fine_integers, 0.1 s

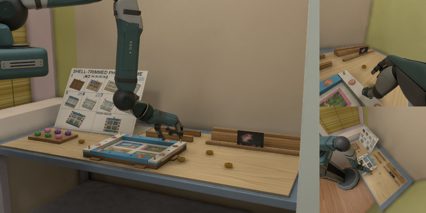R 555 -131 895, 45 23 -86, 67 -73 15, 30, tips 15 16 124, 15 78 126, 7 44 74. Base. Camera -268 -1136 1259, 60 78 -19, 79 -61 -1
55492,-13109,89469,-27648,-11367,-8125,2985,1481,1586,12425,1498,7781,12577,662,4360,7405,0,0,0

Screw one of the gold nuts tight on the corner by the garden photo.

55670,-13711,89058,-27712,-13964,-6162,3009,1509,1571,12423,1505,7858,12574,663,4362,7417,1,0,1
